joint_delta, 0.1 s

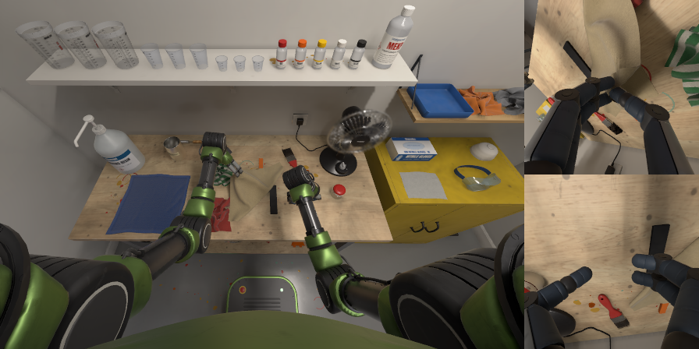R joints -15 1 100 -37 -105 -82, 474 -173 1013, 6 7 -100, -1 100 7, 46, tips 0 -32 131, 12 31 132, -12 31 132. L joints -5 22 75 -3 -81 -126, 610 117 1037, -18 -47 -87, 66 60 -46, 0, tips 0 4 145, 12 -5 146, -12 -5 146. Torso joints 845. Base. Head 0 58. Camera 103 0 1836, 53 0 -85, 0 -100 0

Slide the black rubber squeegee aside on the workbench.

R439563396505483565494t500503498i500499499m500499499 L500500500501500500500t500469478i500526485m500525485 B500500500
